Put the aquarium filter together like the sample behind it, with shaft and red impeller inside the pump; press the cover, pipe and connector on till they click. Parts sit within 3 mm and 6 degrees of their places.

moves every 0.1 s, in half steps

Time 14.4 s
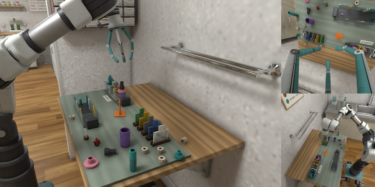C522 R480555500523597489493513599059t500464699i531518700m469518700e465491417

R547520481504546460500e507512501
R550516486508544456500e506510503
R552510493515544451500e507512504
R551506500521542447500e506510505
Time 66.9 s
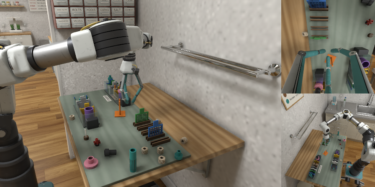C522 R488603486499600501400499505022t500483700i515508699m485509700e477518398

R593508460
R572506468
R550504478
R529500489499502499500
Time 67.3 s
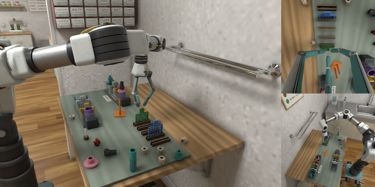C522 R500605481499600501400499505022t500483700i515508699m485509700e477521395

hold
R503498500
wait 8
R497496500
hold
hold
R496500502
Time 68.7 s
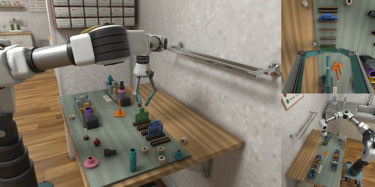C522 R501605480500600500400500506022t500483700i515508699m485509700e477521395

R497506503
R496518502
R497532500t500504500i498499500m502498500
R497538500t500506500i496498500m504497500
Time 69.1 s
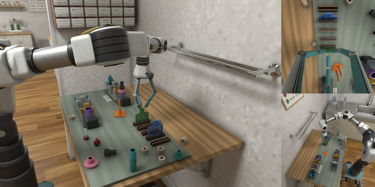C522 R501607480500600500400500506021t500484700i515508699m485509700e477522395

R497540500t500506500i496498500m504497500
R497530500t500506500i496498500m505497500
R499518501t500506500i496498500m505498500
R499506501t500502500i496498500m501500500
